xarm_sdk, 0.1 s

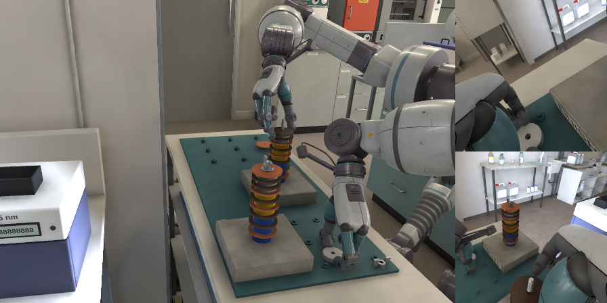R 664 -260 191, -5 42 -90, 99 13 0, 44, tips 21 14 153, 21 102 155, 9 54 92. L 773 11 7, 14 -5 -99, -53 -85 -3, 20, tips 25 -29 133, 25 -85 135, 8 -55 81. Camera 1363 349 506, -60 -70 -39, -77 64 3
right.set_servo_cartesian([663.8, -259.5, 191.1, 179.8, -25.2, 97.5])
right.set_gripper_position(311)
right.move_thumb(21.4, 13.9, 153.1)
right.move_index(21.4, 102.0, 154.9)
right.move_middle(8.9, 53.8, 92.4)
left.set_servo_cartesian([773.5, 11.3, 7.4, -178.0, -8.1, -32.4])
left.set_gripper_position(144)
left.move_thumb(24.8, -29.2, 133.3)
left.move_index(25.4, -84.9, 135.1)
left.move_middle(8.5, -54.7, 81.4)

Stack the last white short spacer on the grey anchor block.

right.set_servo_cartesian([665.9, -264.7, 192.6, 179.8, -25.2, 97.5])
right.move_thumb(21.3, 14.1, 153.1)
right.move_index(21.5, 102.2, 154.9)
right.move_middle(9.0, 53.8, 92.5)
left.set_servo_cartesian([774.6, 12.6, 4.5, -177.8, -8.0, -32.4])
left.set_gripper_position(121)
left.move_thumb(24.7, -31.0, 132.7)
left.move_index(26.4, -80.9, 133.9)
left.move_middle(8.4, -54.7, 81.2)
